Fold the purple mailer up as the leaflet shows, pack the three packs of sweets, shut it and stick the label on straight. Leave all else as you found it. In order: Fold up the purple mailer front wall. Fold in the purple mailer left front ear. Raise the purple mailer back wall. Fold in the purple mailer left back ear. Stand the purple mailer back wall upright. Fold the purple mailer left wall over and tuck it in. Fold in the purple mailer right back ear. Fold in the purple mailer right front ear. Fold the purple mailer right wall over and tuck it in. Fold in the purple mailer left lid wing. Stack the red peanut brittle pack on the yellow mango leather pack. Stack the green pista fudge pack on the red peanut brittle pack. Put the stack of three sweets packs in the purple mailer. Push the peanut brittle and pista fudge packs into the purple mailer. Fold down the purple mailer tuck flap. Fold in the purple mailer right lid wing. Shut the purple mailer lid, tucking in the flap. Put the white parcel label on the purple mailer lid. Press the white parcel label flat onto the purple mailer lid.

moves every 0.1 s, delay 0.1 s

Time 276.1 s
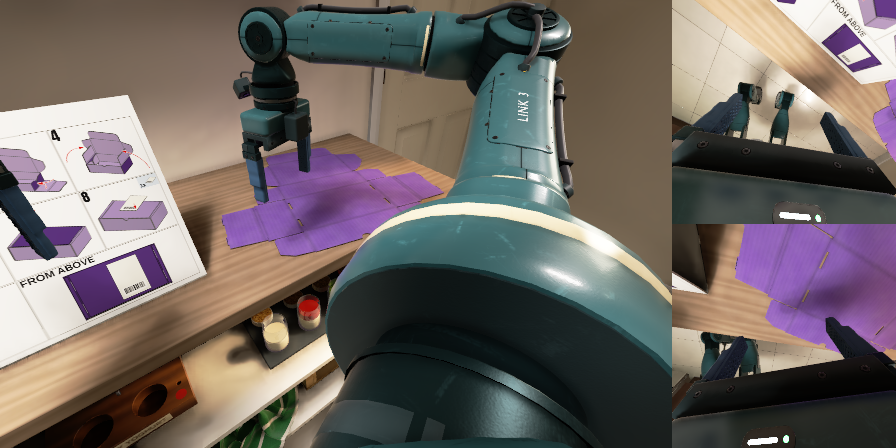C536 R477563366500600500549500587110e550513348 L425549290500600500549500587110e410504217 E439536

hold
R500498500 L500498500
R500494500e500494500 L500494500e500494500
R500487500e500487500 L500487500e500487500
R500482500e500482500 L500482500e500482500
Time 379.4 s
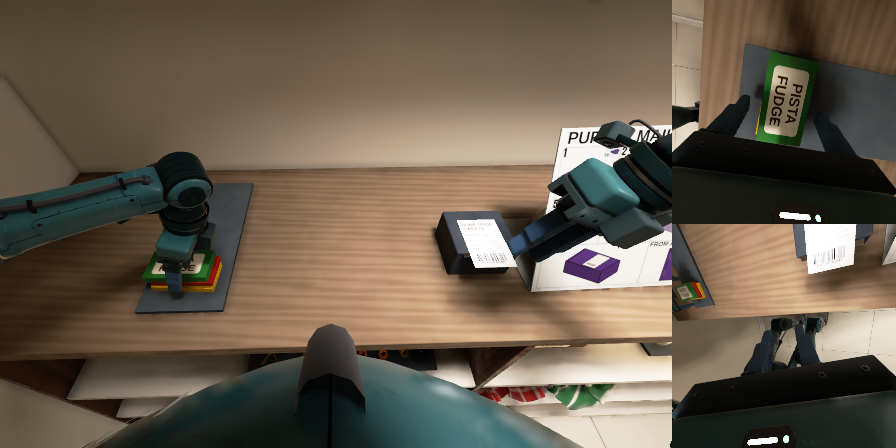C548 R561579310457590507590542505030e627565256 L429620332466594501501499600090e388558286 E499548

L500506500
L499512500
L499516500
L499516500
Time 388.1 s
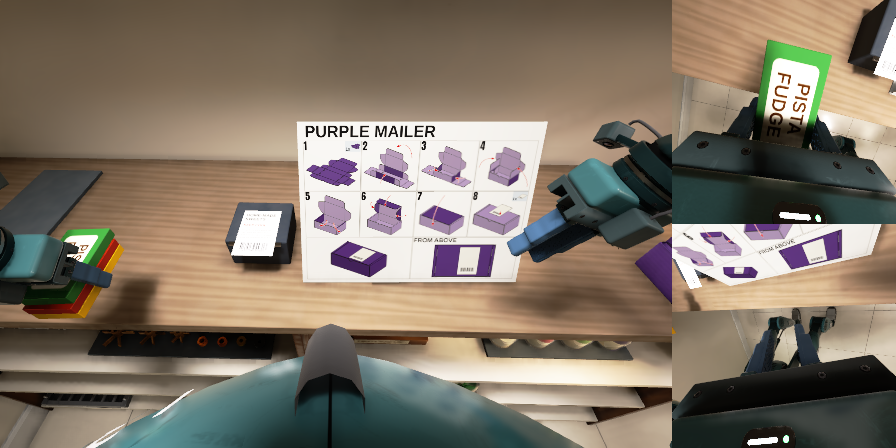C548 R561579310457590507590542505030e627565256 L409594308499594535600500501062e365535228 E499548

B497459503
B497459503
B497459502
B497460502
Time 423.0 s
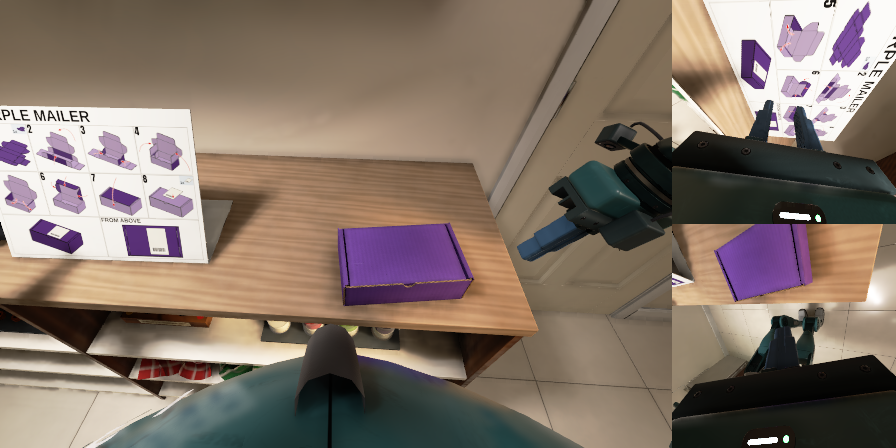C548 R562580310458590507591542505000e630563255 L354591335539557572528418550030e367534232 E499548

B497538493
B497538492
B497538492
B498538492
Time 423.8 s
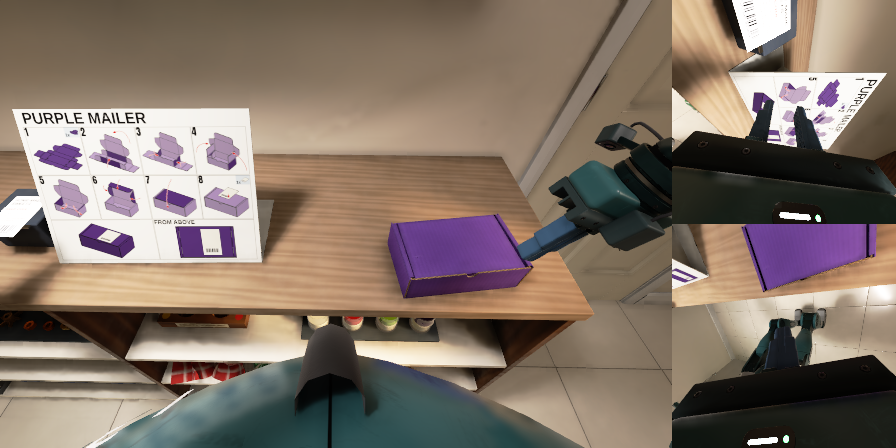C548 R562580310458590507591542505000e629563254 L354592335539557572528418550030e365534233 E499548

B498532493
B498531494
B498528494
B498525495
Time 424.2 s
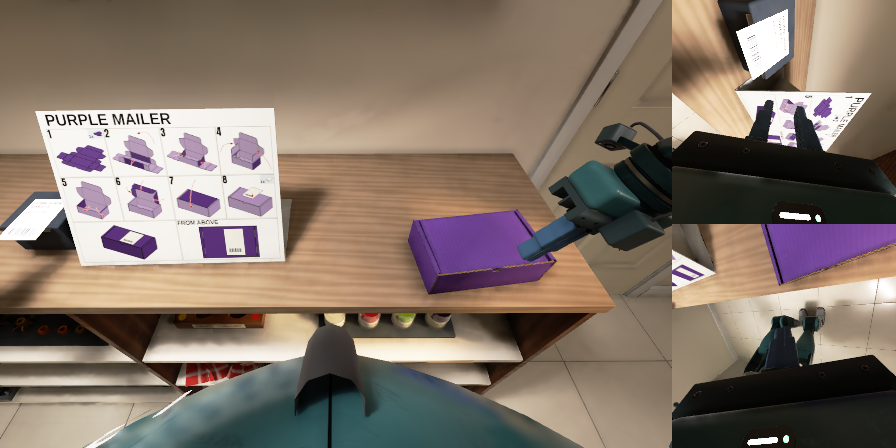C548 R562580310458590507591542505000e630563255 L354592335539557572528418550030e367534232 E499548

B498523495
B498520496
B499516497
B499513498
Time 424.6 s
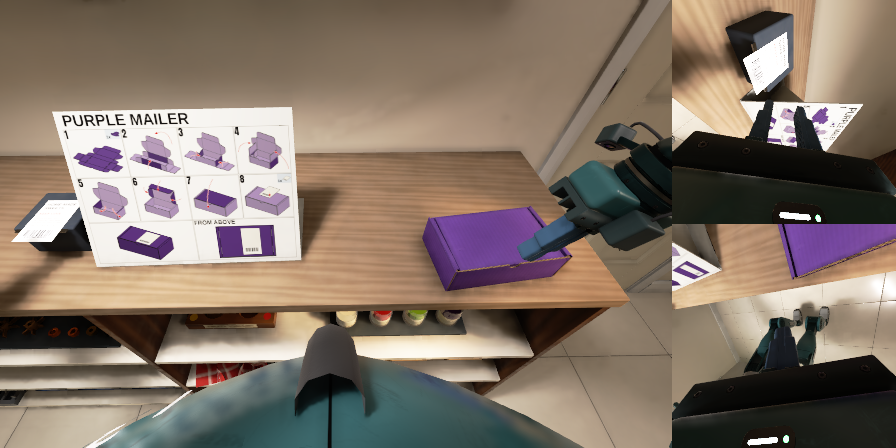C548 R562580310458590507591542505000e629563254 L354592335539557572528418550030e366534233 E499548

B499509498
B499506499
hold
hold
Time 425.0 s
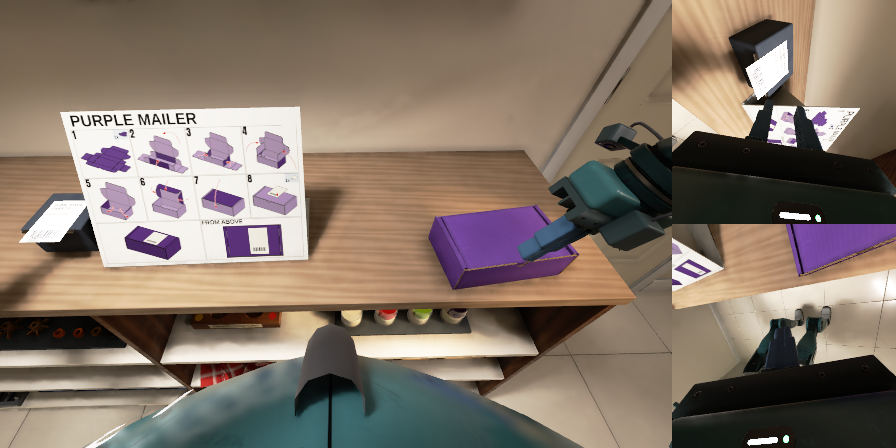C548 R562580310458590507591542505000e629563254 L354592335539557572528418550030e365534233 E499548

hold
hold
L502500502500501500500
L505499505501502500500
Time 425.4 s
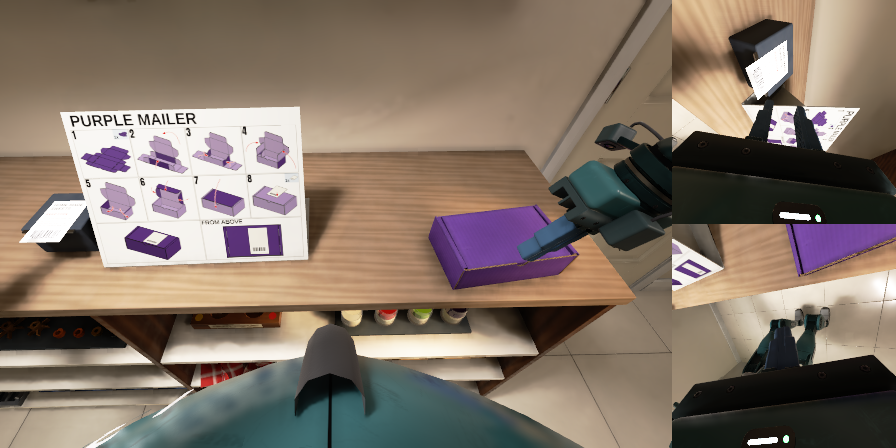C548 R562580310458590507591542505000e628563254 L354592335539557572528418550030e365534233 E499548

L509497509502503500500
L512496512503504499500
L514496514503505499500
L517496516504506499500
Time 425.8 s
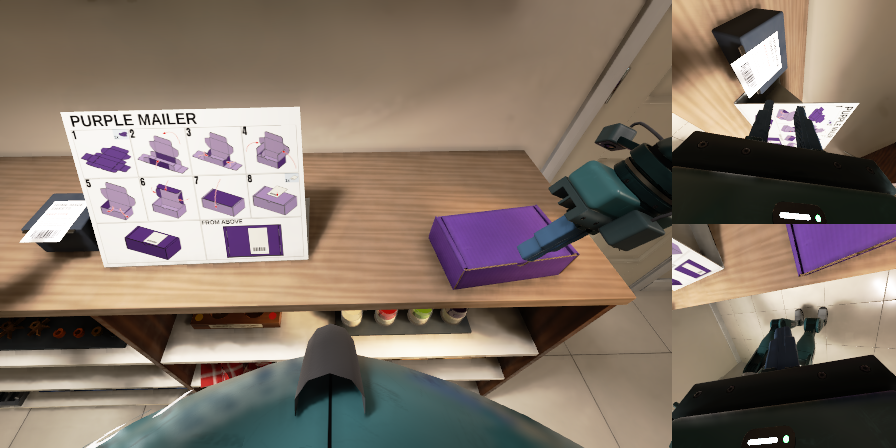C548 R562580310458590507591542505000e628563254 L358590340544554572529416546030e365536235 E499548

L520495517505507499500
L522495518505507498500
Re500499500 L521495517506507497500e502518512
L520496515507506496500e503524509
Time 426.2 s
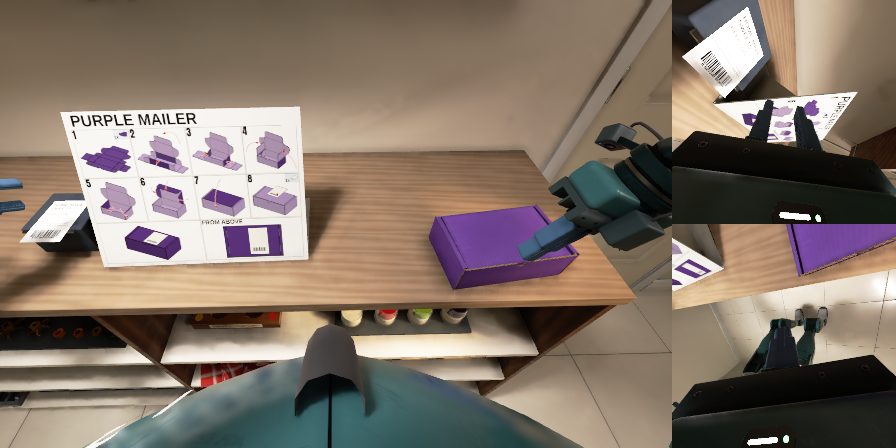C548 R562580310458590507591542505000e628563254 L368588348553547570532412535030e365542241 E499548

L519498513507506495500e504526508
L516497512508505495500e505526507
L511497509508503495500e505526505
L506500504508502494500e507527500
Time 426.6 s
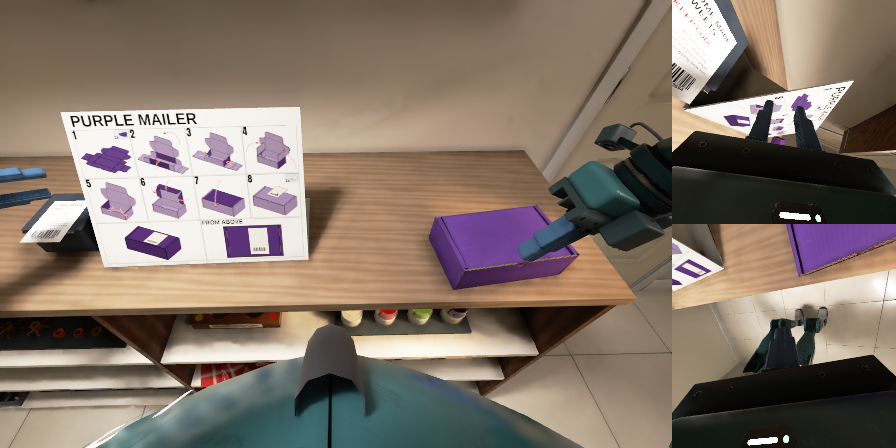C548 R562580310458590507591542505000e628563254 L374587352560537571528407525030e367551244 E499548

L501502500508500494500e507528499
L495504496507498494500e508528495
L490506492506497494500e508527494
L485508488505496494500e509526490
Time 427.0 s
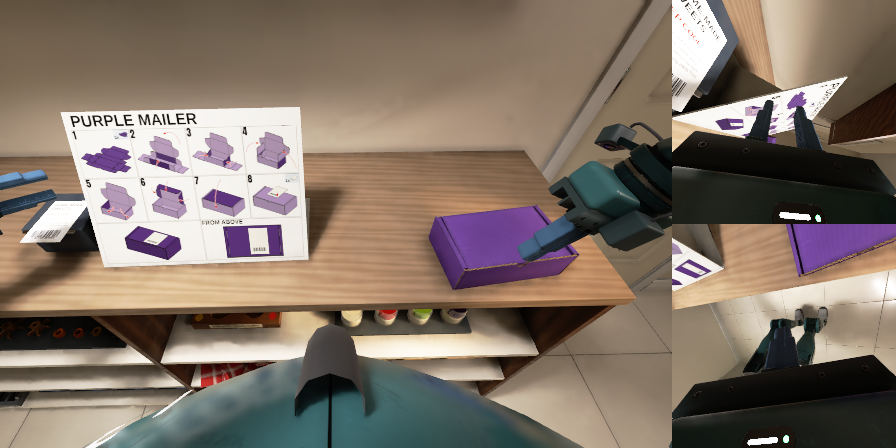C548 R562580310458590507591542505000e628563254 L374589351562523575519403514030e370563243 E499548

L482509484505494494500e509525488
L478512481505493495500e511523485
L476513478504493496500e511521485
L475513476503493496500e511519484
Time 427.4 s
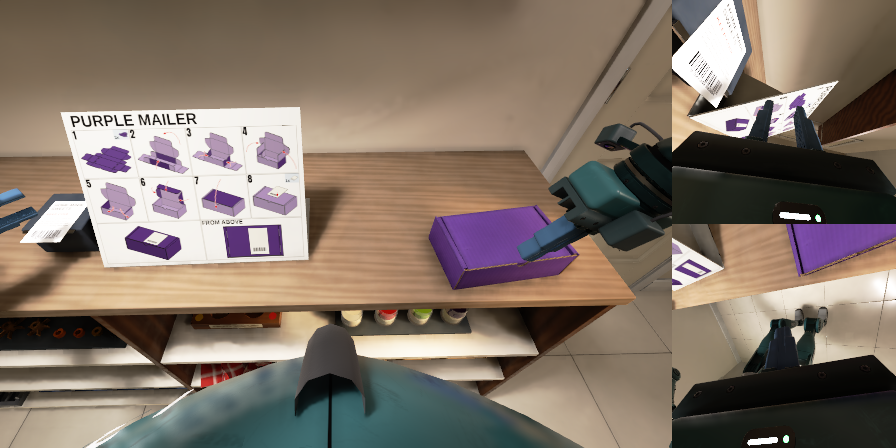C548 R562580310458590507591542505000e628563254 L363594342555512582509401508030e375576236 E499548

L476513475502492496500e509516484
L478512475502493497500e509513484
L480511476501493498500e507510486
L482510479500494499500e507508487
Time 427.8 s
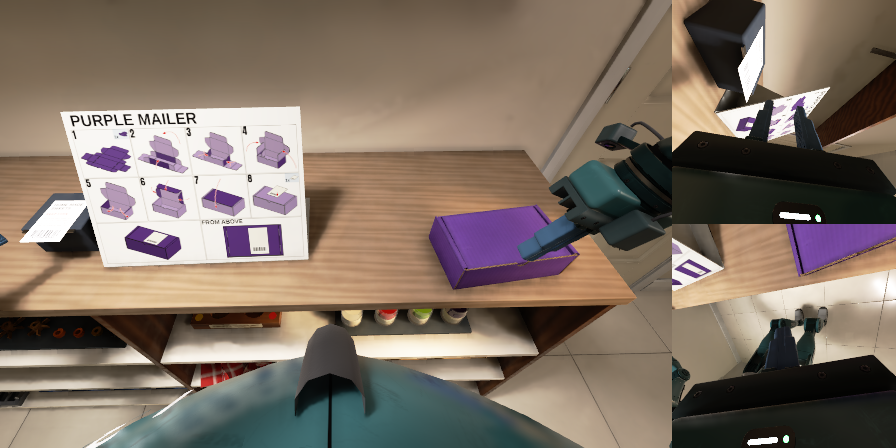C548 R562580310458590507591542505000e628563254 L354598332547508588505400506030e378581231 E499548

L486508482500495499500
L490506486501496499500
L494504491
L497502496
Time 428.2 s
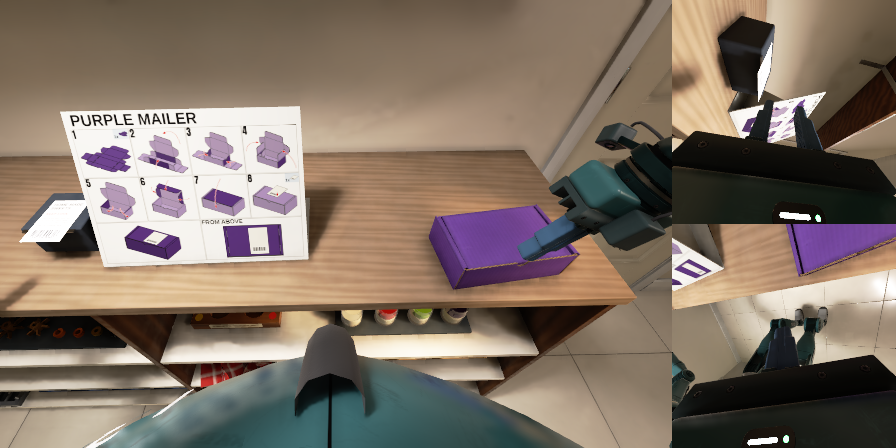C548 R562580310458590507591542505000e628563254 L349602325541507591503400506030e380584226 E499548

hold
hold
hold
L504511510499499500500
L508523521
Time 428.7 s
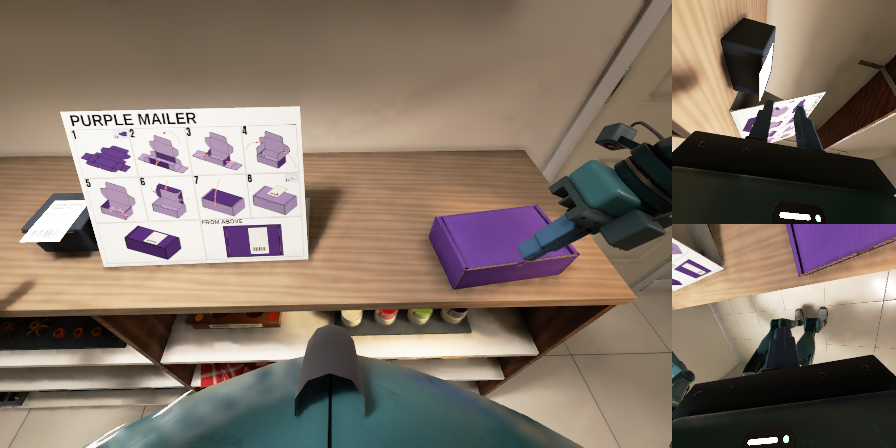C548 R562580310458590507591542505000e628563254 L348602325541507591503400506030e381584226 E499548

L511528528500499500500
L513525531
L512517528
L510510524
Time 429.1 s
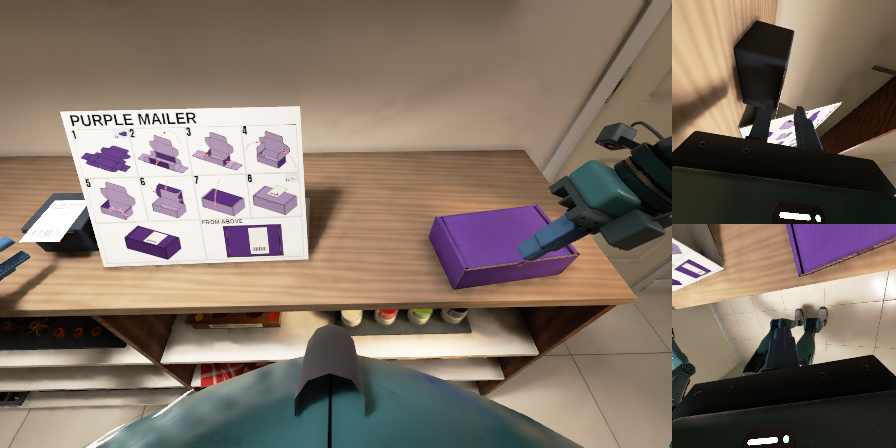C548 R562580310458590507591542505000e628563254 L354613337540507591502400506030e384588236 E499548

L507504516
L504502509499499501470
L501500504
L501500501500500500500
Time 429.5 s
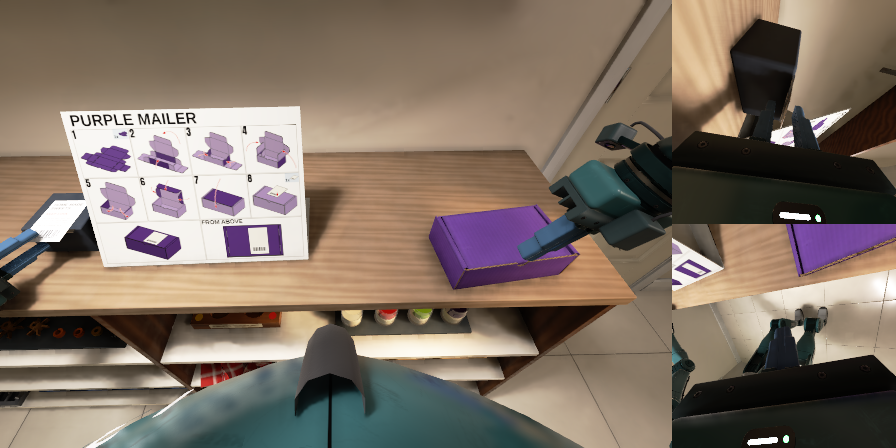C548 R562580310458590507591542505000e628563254 L356615343539508592503400507020e385590242 E499548

L500500500
hold
hold
hold
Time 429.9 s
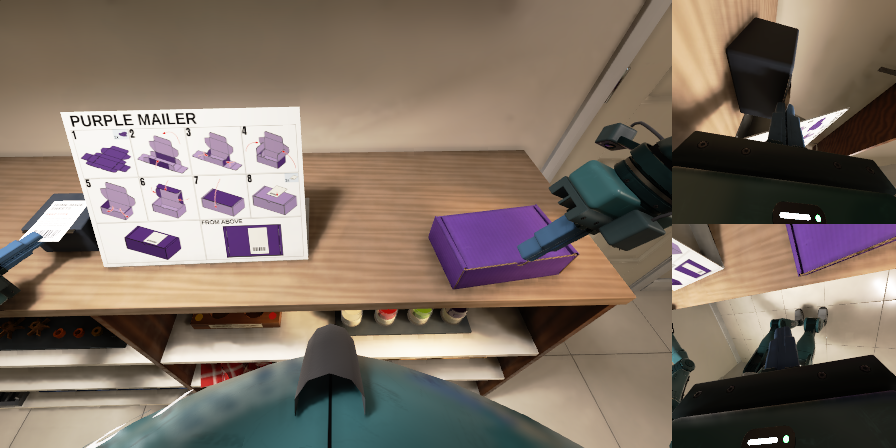C548 R561580310458590507591542505000e628563254 L356614344539506592502400506000e385590243 E499548

hold
L498497495
L496490490
L492479481
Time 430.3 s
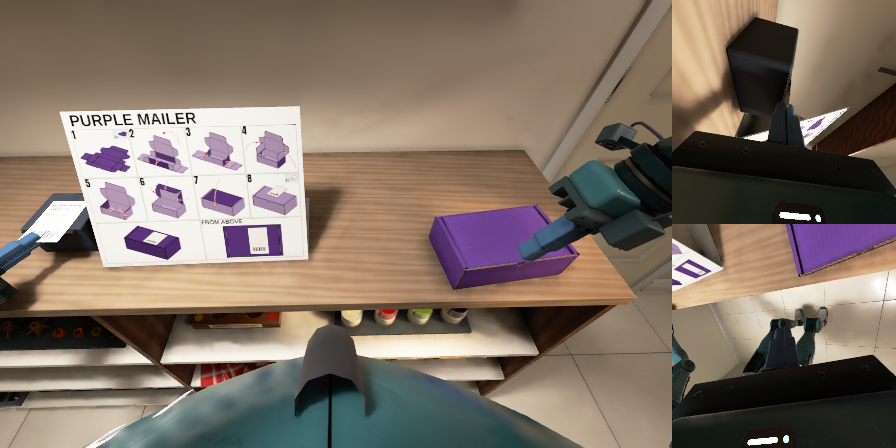C548 R562580310458590507591542505000e628563254 L356613342539507592502400506000e385590241 E499548

L490471475
L490464471500498500500e491486461
L492458469500496500500
L496456470500494500500
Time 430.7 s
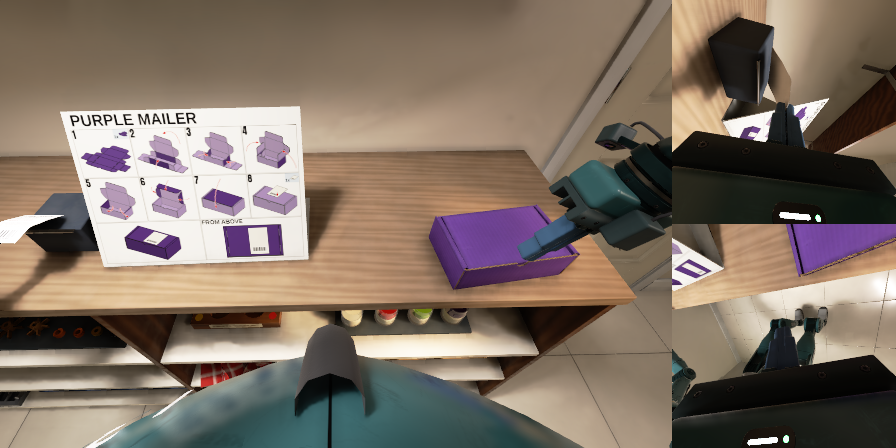C548 R562580310458590507591542505000e629563254 L352600331537508593503400507000e382586228 E499548

L499459473500493499500
L500469481500493499500
L500479488501495500500
L500490494501498500500
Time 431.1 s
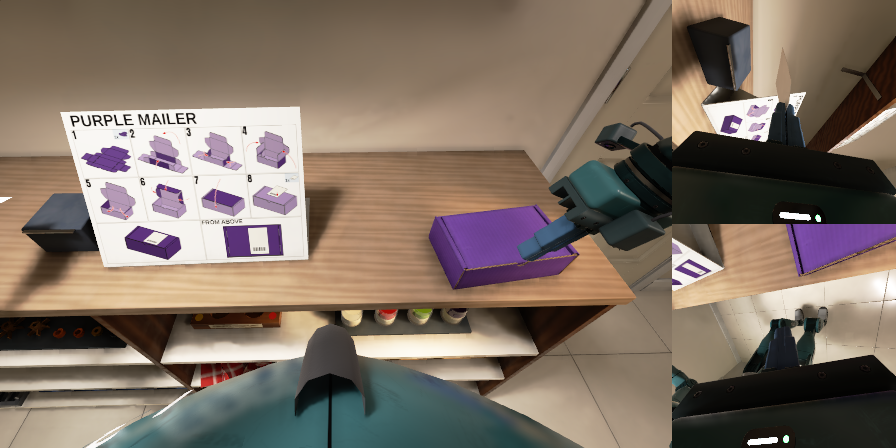C548 R562580310458590507591542505000e628563254 L351583321527508596502400508000e382581211 E499548

hold
hold
hold
hold
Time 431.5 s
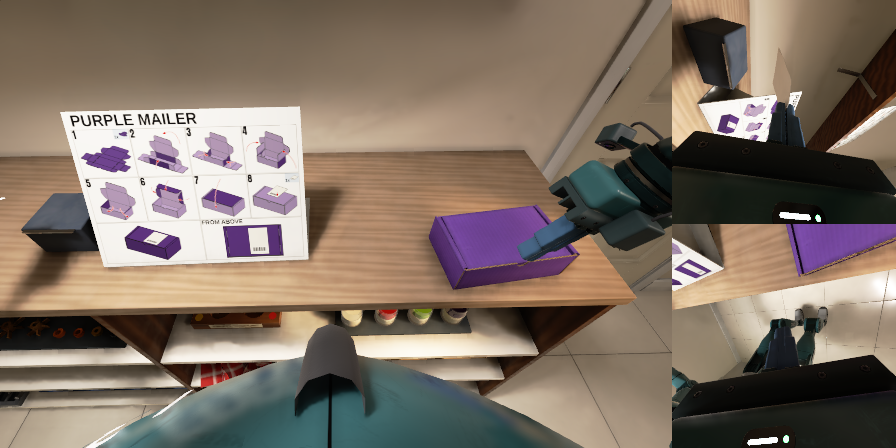C548 R562580310458590507591542505000e628563254 L351582320526507596502400507000e383581209 E499548

hold
B500498500
B499494500
B499489500
B498485500
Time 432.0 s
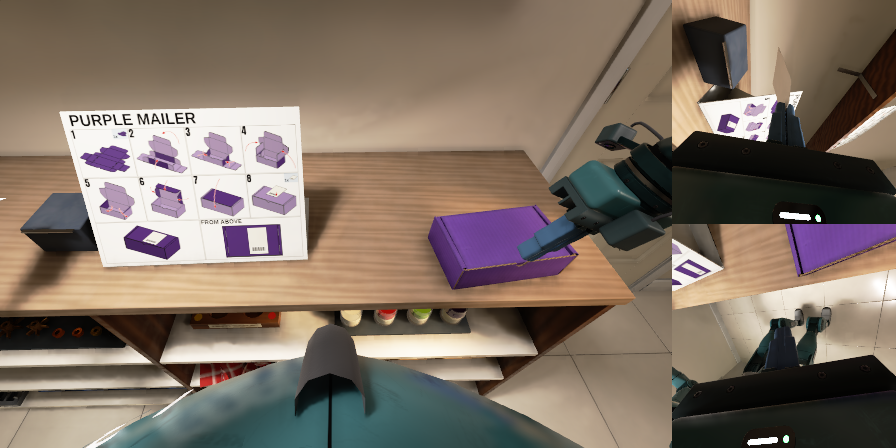C548 R562580310458590507591542505000e629563254 L351582320526507596502400507000e383581209 E499548

B498480500
B497476500
B497473499
B496470499
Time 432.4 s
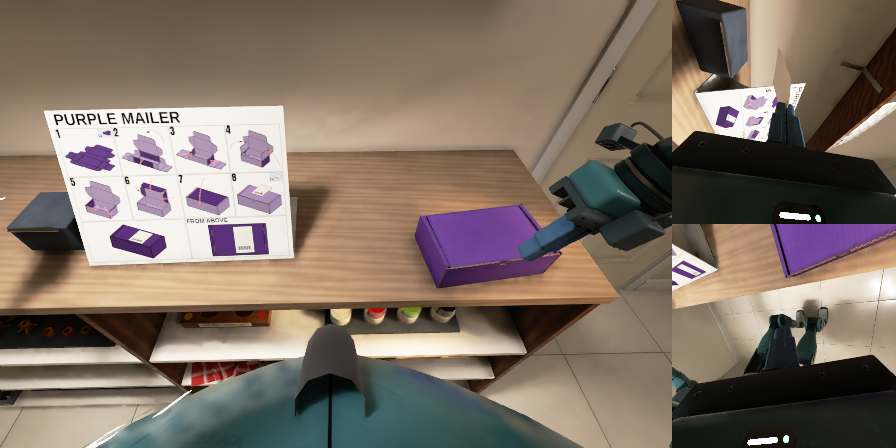C548 R562580310458590507591542505000e629563254 L351582320526507596502400507000e383581209 E499548

B496468500
B496466500
B496465500
B496464499
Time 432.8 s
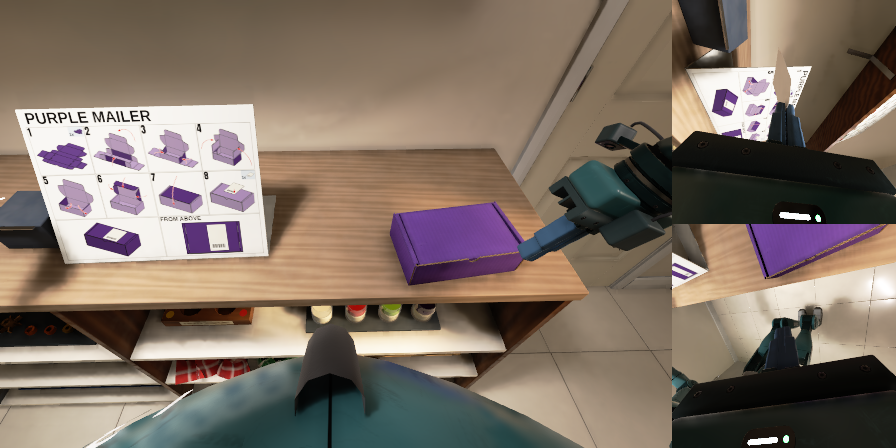C548 R562580310458590507591542505000e629563254 L351582320526507596502400507000e383581209 E499548

B496463499
B496462500
B496464500
B496465500
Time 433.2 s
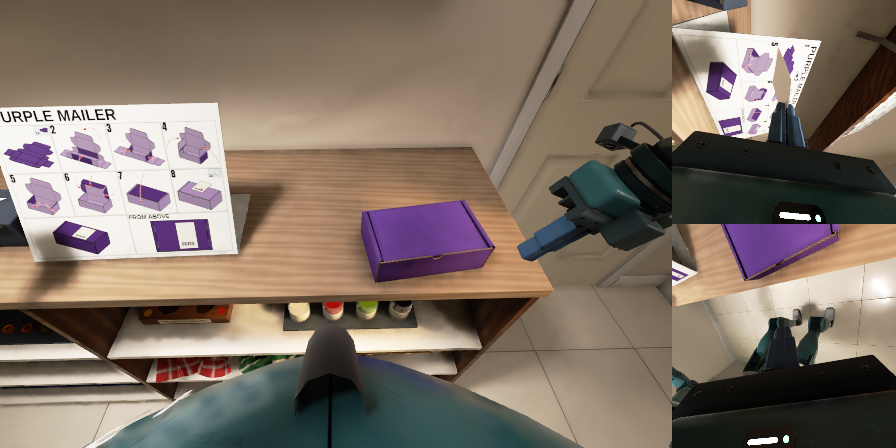C548 R561580310458590507591542505000e628563254 L351582320526507596502400507000e383581209 E499548

B496467500
B496469500
B497472499
B497475499
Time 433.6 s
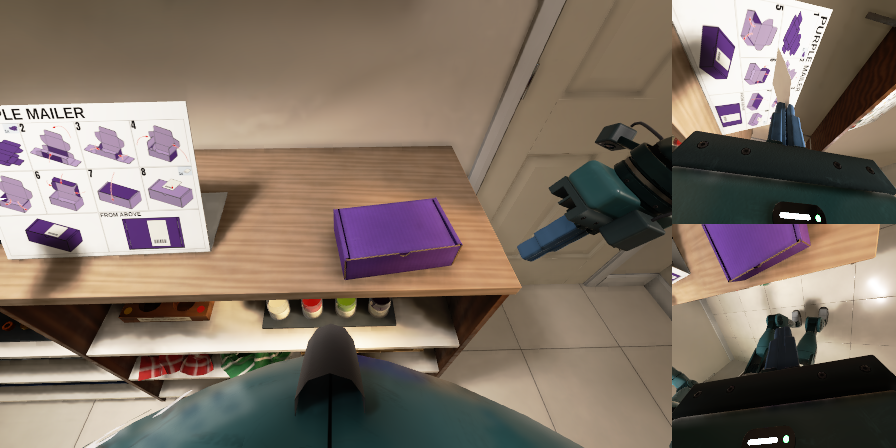C548 R561580310458590507591542505000e628563254 L351582320526507596502400507000e383581209 E499548

B497478500
B498482500
B499486500
B499491500
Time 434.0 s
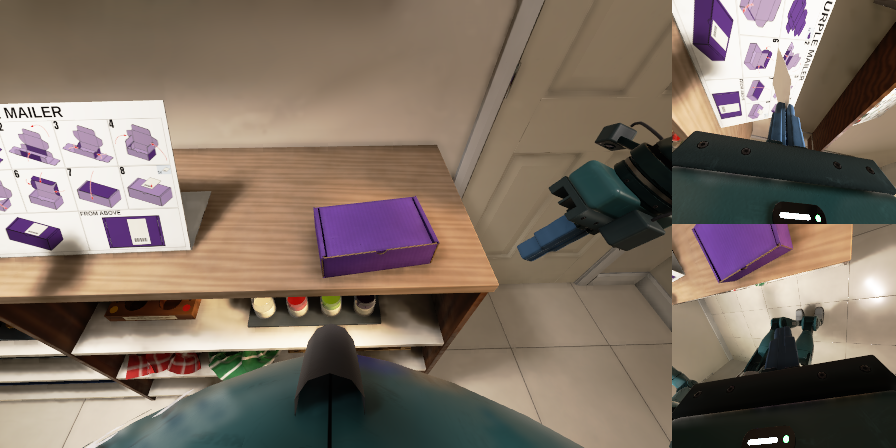C548 R561580310458590507591542505000e629563254 L351582320526507596502400507000e384581209 E499548

hold
hold
hold
hold
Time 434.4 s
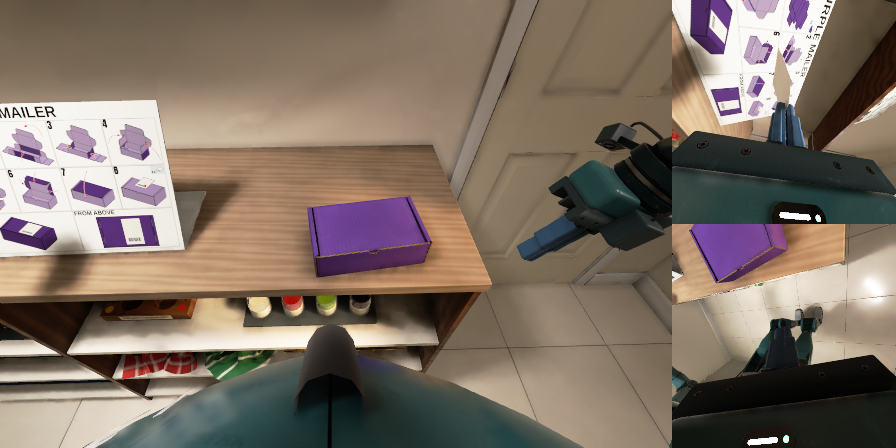C548 R562580310458590507591542505000e628563254 L351582320526507596502400507000e383581209 E499548

hold
hold
hold
R493501514501499501500 L516502502
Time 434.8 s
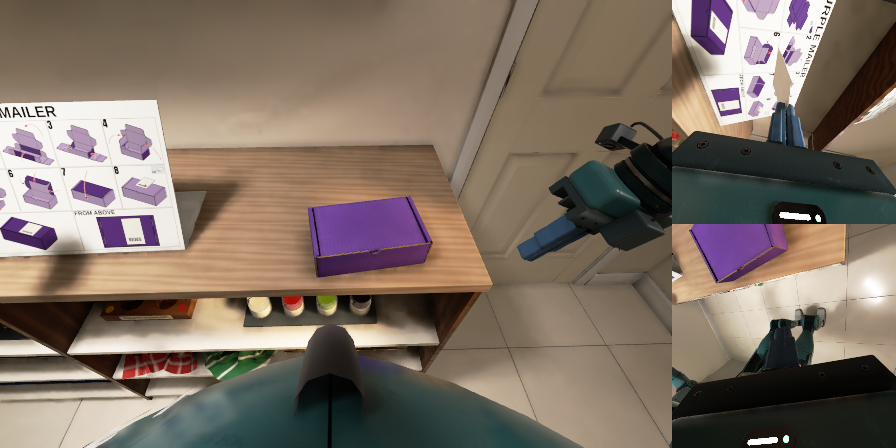C548 R562580310458590507591542505000e628563254 L351582320526507596502400507000e383581209 E499548

R484502529501498502500 L535503504
R478503541502496502500 L548505507
R474504548503496502500 L555505508e512503483
R472504551503496502500 L559505507
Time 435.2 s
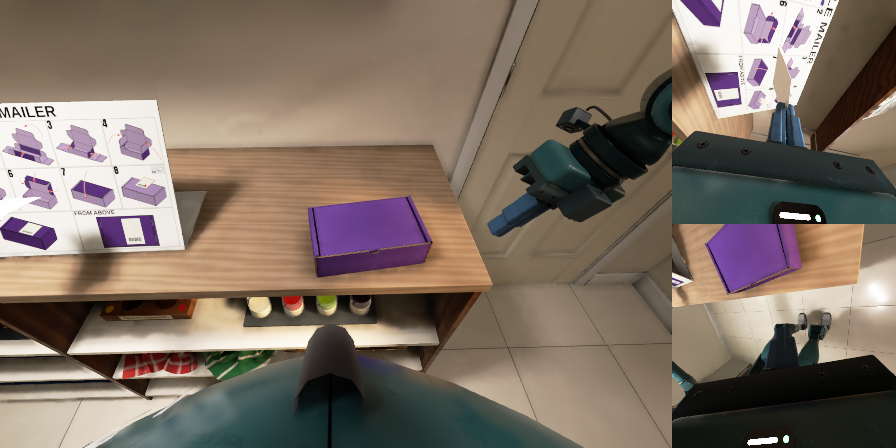C548 R554581323455589507589544509000e621569267 L367583322526507596502400507000e387583205 E499548

R471504552503496502500 L561506507
R471504552503496503500 L561506507
R471504551503496503500 L560505507499500500500e493489496
R469506546503496502500 L560505507e483481502
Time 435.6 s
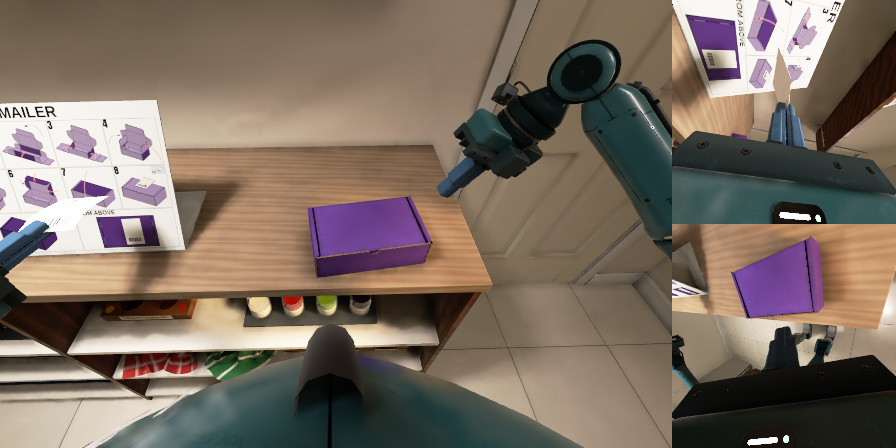C548 R542583346451587507586547517000e606573286 L393586326526507596502400507000e391584199 E499548

R467509538503497502500 L560506508
R463514524502498502500 L560506508e465469530
R462517511 L559505507e466473544
R470515502 L555505506e481494545
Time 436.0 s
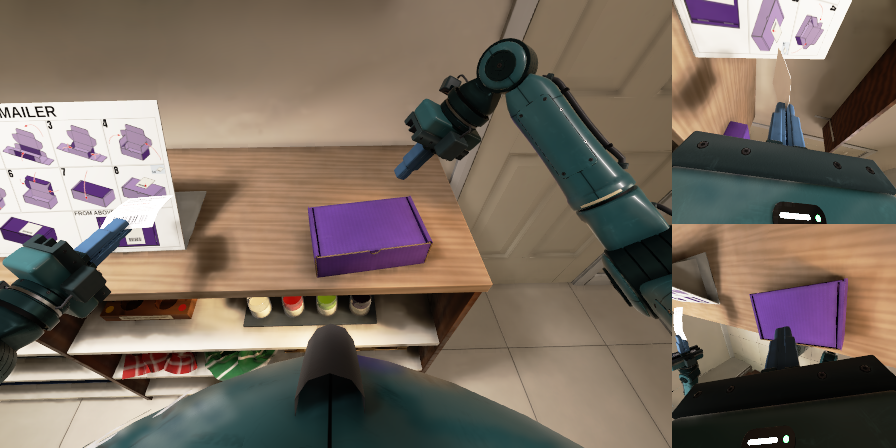C548 R526587359449586506584549522000e591572297 L420588329526507596502400506000e379573206 E499548

R480511498 L554506506499500500500e496515541
R490506498 L554506507e509531538
R496502499501500500500 L556506507e521541535
L559506507e531547532
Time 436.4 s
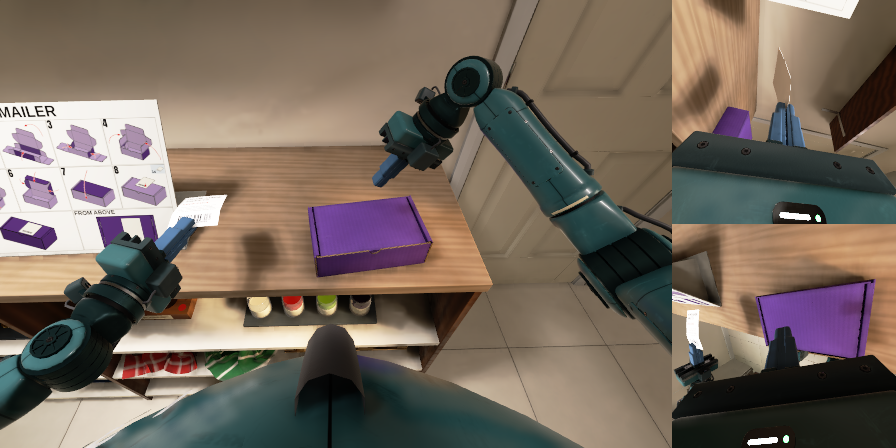C548 R519591359449586507584549522000e586574299 L444590332526507596501400506000e376577224 E499548

L562505508500501501500e541549532
L563504508e548546531
L563504508e552540528
L562504508e555534525
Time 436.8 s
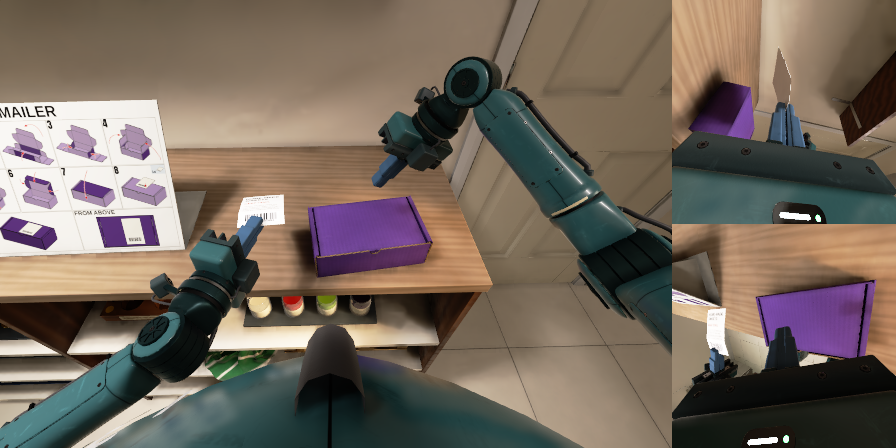C548 R518591359449586507585549522000e586574299 L470592336525507596502400507000e393598238 E499548

L562504508500502500500e557528522
L561504508e560523516
R500500500 L562504508e562518512
L559505508e558510512
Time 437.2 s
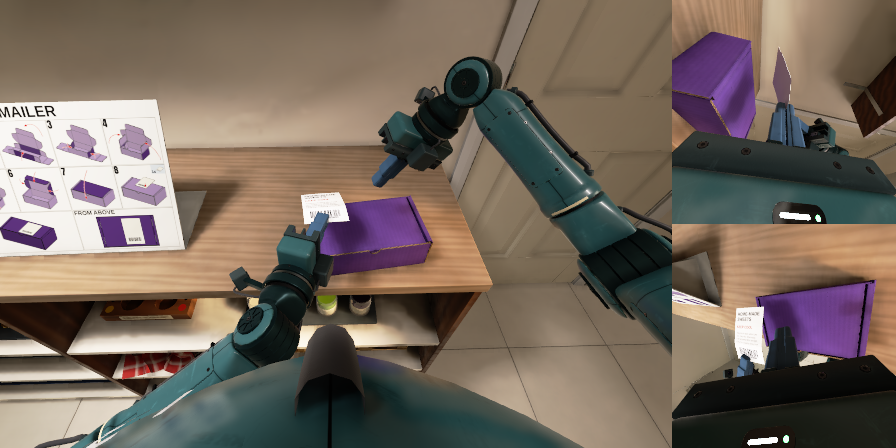C548 R519591359449586507584549522000e586574299 L497594339526507596502400507000e418611247 E499548

L556507508e552505512
L545511508e541501509
L530515508e526499506
L515516507
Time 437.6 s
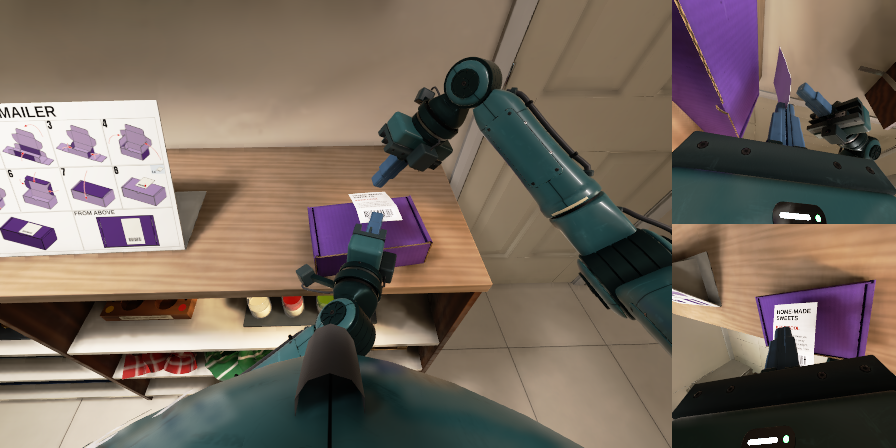C548 R518591359449585507584549522000e586574299 L520599343526507596502400507000e443613253 E499548

L505514505
L500509503
hold
hold
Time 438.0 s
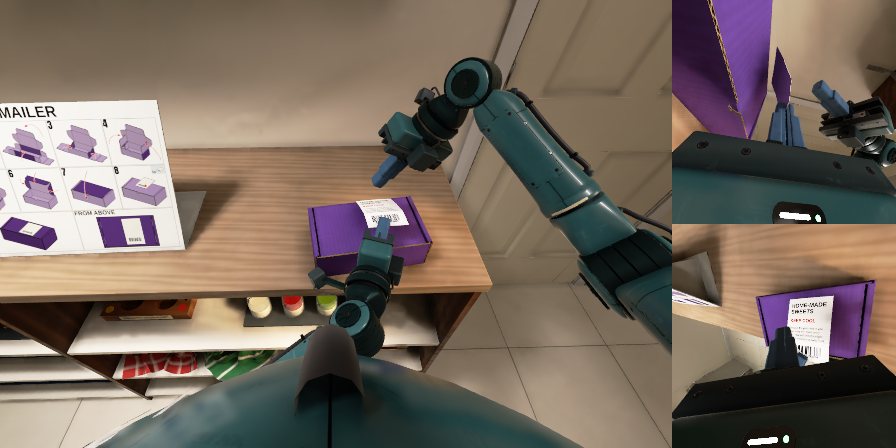C548 R519591359449585507584549522000e586574299 L521603345527507596502400507000e445613253 E499548

hold
R499509504 L498504501496500498500
R499519508 L496509502492500497500
R498527511 L495513501491500497500
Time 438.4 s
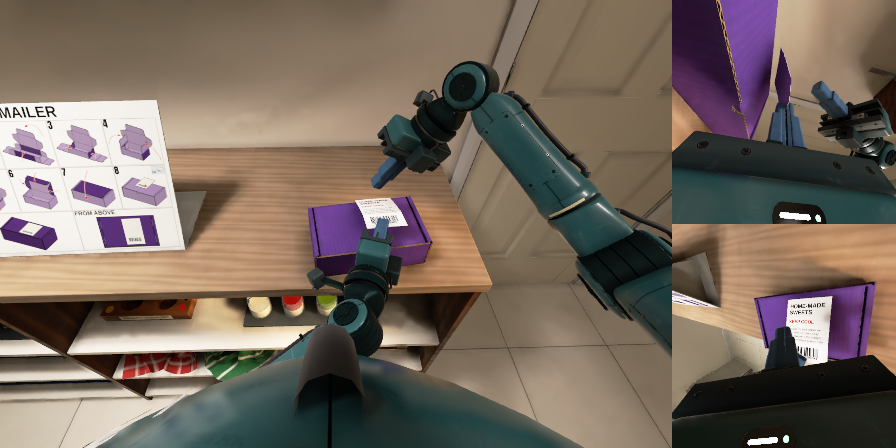C548 R518594360449585507584549522000e585575299 L521604345527511596500401511000e444613253 E499548

R499528512500501500500 L497513499491500497500
R499523509 L499510499493500498500
R499517506 L500506499496500499500
R499518503
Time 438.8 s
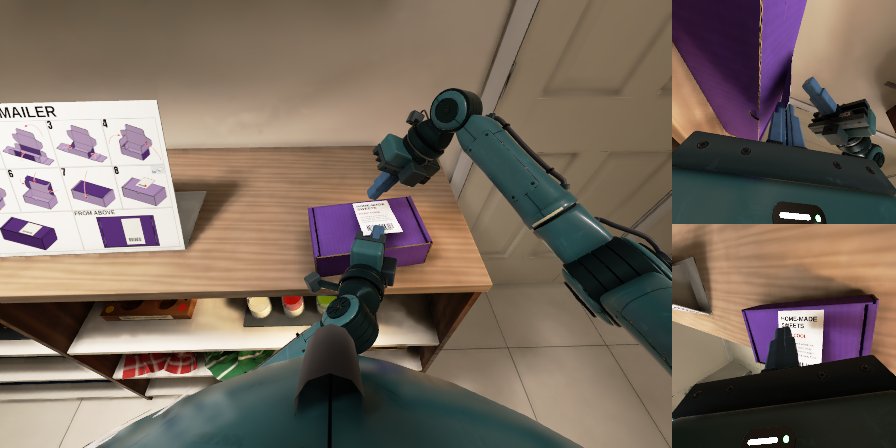C548 R518605365449585507584549521000e583578298 L520609345527520594497403522000e444613252 E499548

R500521501
R500520500
R500515500 L500500500
R500508500
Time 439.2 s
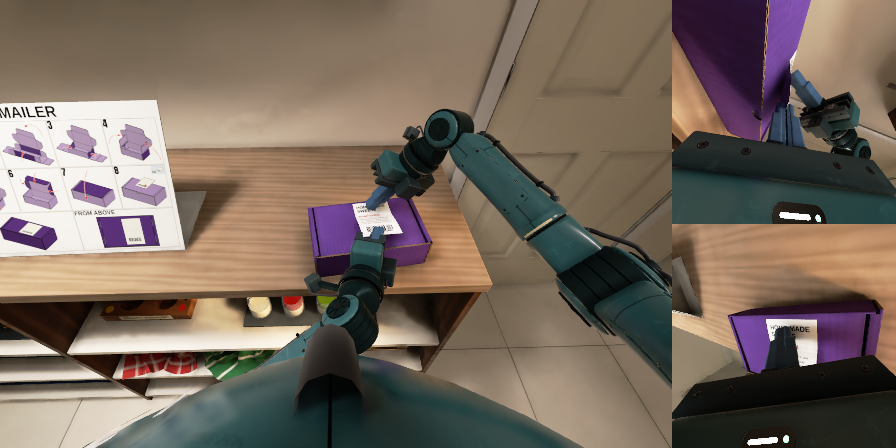C548 R518612365448585508584549521000e581580297 L520609345527521594497403523000e444613252 E499548

hold
hold
L500500500500500500514
hold
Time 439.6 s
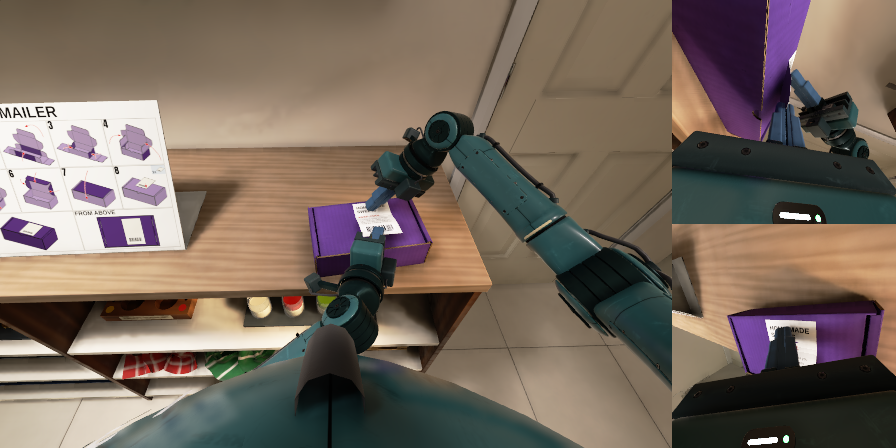C548 R518613365448585508584549522000e581581297 L520610345528521594496403523000e444613253 E499548

hold
hold
hold
hold
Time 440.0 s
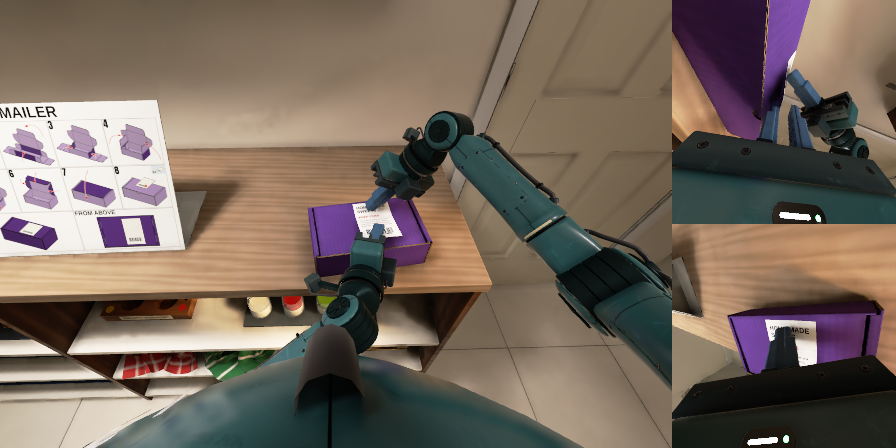C548 R518613365448585508584549521000e582581297 L520609345528521594496403523014e444613253 E499548

hold
hold
L498499495
L496496488
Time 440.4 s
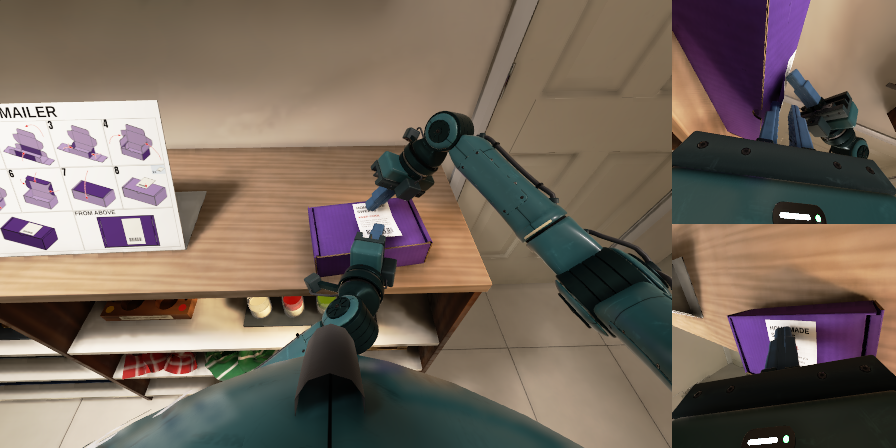C548 R518613365448585508584549521000e581581297 L519609345527521594496403523014e444613252 E499548

L492492479e488502490
L488486472499500500536e481501491
L482478468e477500492
R500505499 L478470468e478500490
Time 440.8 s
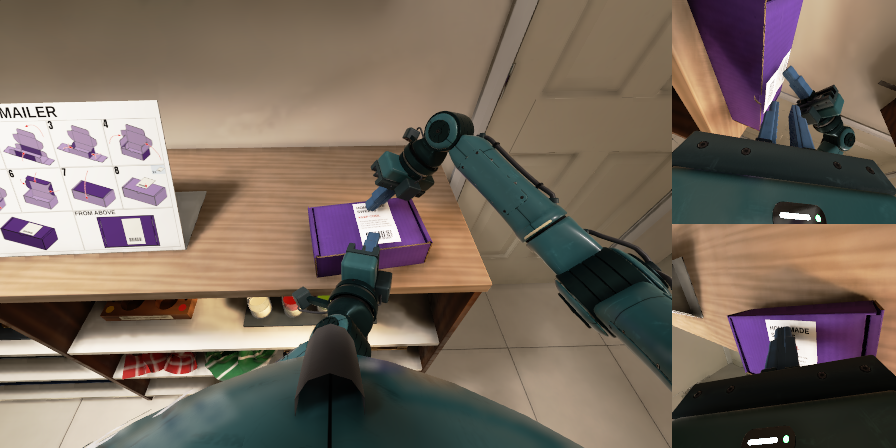C548 R518613366448585508584549521000e582581297 L515604334528522594496403524020e438614249 E499548

R501498496 L476466470e480499492
R501492491 L477466475e482498498
R503493481 L482473482
R504499474 L488482489501500501500
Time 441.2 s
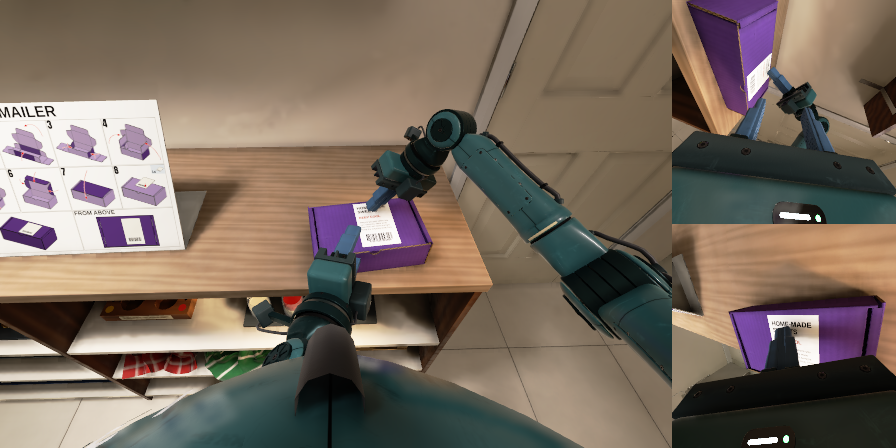C548 R518610362449585508585549521000e583581296 L505590322528522594496403524050e429614245 E499548

R503508482 L495491495
R501512494
R500509500
R500504500
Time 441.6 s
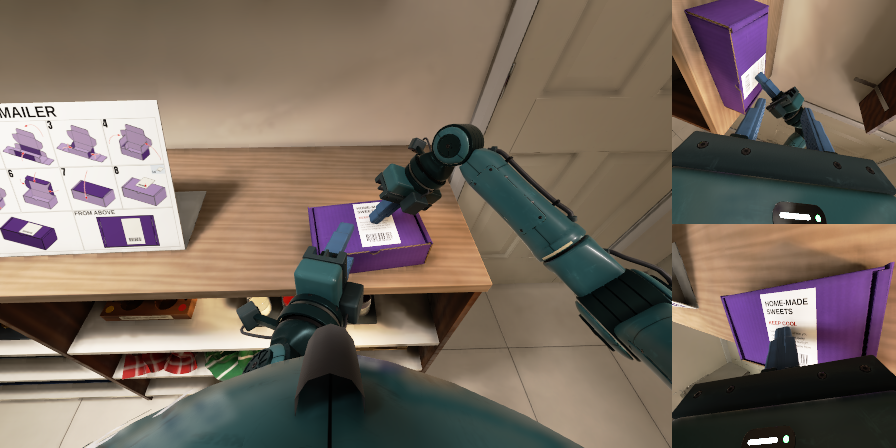C548 R519613356448585508584549521000e587584291 L503586320527521594497403523050e428613245 E499548

R501497497
R501491491
R503492480
R504499473
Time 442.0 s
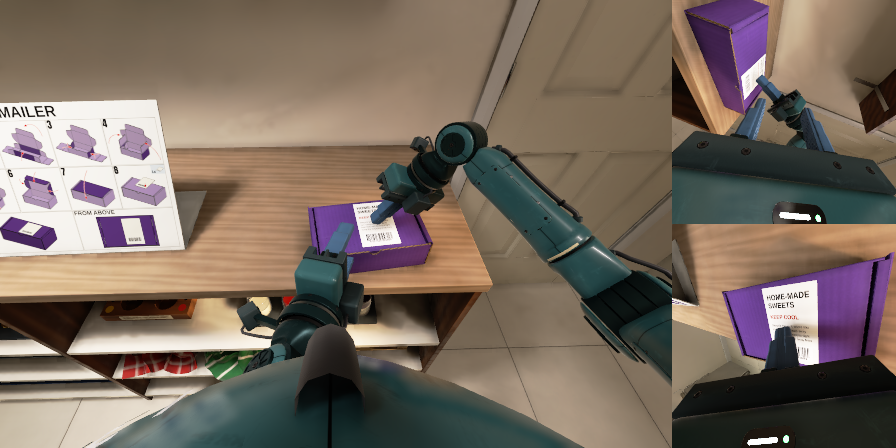C548 R520610352449586508585549521000e590585289 L503587320527521594497403523050e428613245 E499548

R503509481
R500513494
R499509500
R499504500
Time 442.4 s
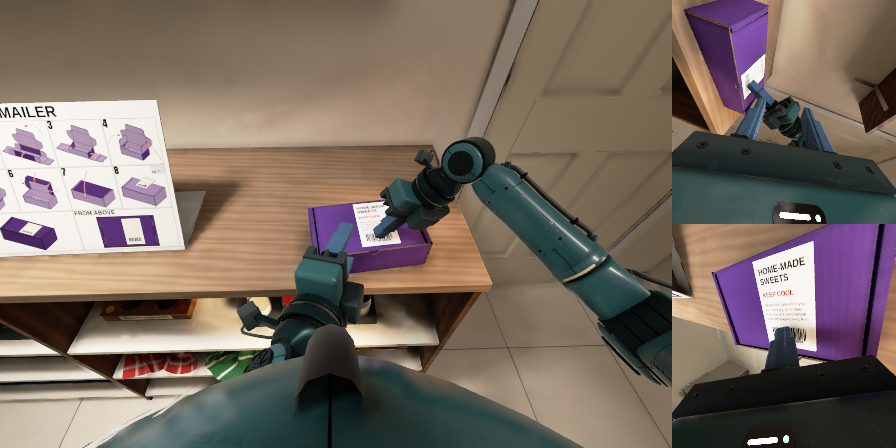C548 R520613347449585508585549521000e593587285 L503586320527521594497403523050e428613245 E499548

R497497499
R493490499
R486491498 L499500500
R481498498
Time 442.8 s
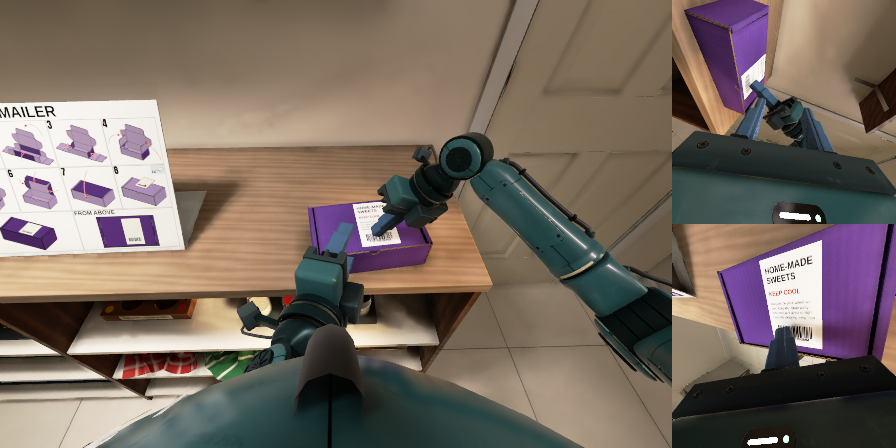C548 R518611346449586508585549521000e592586286 L503587320527521594497403523050e428613245 E499548

R487508498
R496513500
R500510500
R500504501
